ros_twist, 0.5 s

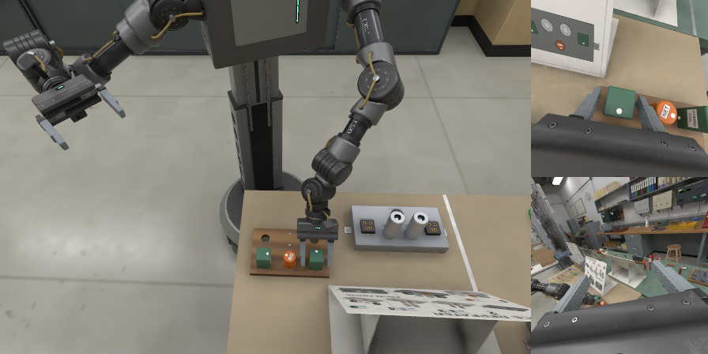R 442 -469 518, 89 44 -12, 44 -90 -1, 110. L 656 -50 53, 62 -24 -75, -36 -93 0, 62. Camera 1013 -280 967, -60 16 -79, 30 95 -4

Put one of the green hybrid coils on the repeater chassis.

right_twist: {linear: {x: 0.000, y: 0.000, z: 0.000}, angular: {x: 0.00, y: 0.00, z: 0.00}}
right_gripper: {position: 0.110}
left_twist: {linear: {x: 0.001, y: 0.000, z: -0.001}, angular: {x: 0.00, y: 0.00, z: 0.00}}
left_gripper: {position: 0.022}
